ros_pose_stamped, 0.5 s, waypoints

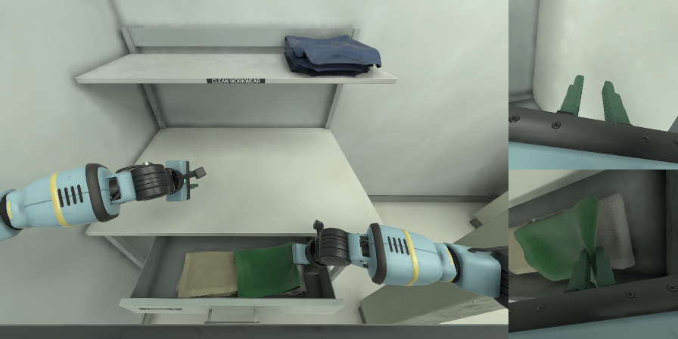R 373 -135 778, 19 29 -94, 0 -96 -30, 10. L 563 202 972, 71 -14 -69, -70 -3 -71, 28. Base. Head 0 43. Camera 136 0 1416, 73 0 -68, 0 -100 0
right_pose: {position: {x: 0.3726, y: -0.1347, z: 0.7784}, orientation: {x: -0.984, y: 0.012, z: -0.093, w: 0.149}}
right_gripper: {position: 0.0100}
left_pose: {position: {x: 0.5629, y: 0.2021, z: 0.9725}, orientation: {x: -0.642, y: 0.658, z: -0.324, w: 0.223}}
left_gripper: {position: 0.0281}
base: {forward: 0.0000, left: 0.0000, turn_left: 0.000}
head: {pan: 0.000, tilt: 0.749}

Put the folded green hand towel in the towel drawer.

right_pose: {position: {x: 0.3720, y: -0.1674, z: 0.7525}, orientation: {x: -0.983, y: 0.012, z: -0.093, w: 0.160}}
right_gripper: {position: 0.0059}
left_pose: {position: {x: 0.5628, y: 0.2020, z: 0.9725}, orientation: {x: -0.641, y: 0.658, z: -0.324, w: 0.224}}
base: {forward: 0.0002, left: 0.0000, turn_left: 0.000}
